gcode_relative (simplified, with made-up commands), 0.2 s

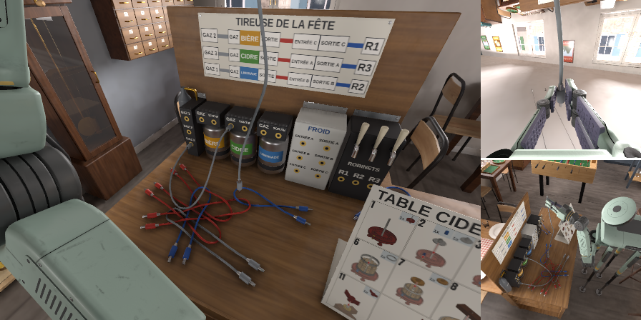R 631 179 756, 90 -41 12, 42 91 0, 15. Base. Camera 235 33 563, 72 30 -63, 38 -92 0

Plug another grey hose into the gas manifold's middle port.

G91 G1 X0.0 Y0.0 Z0.0 A0.0 B0.0 C0.0 S0.0
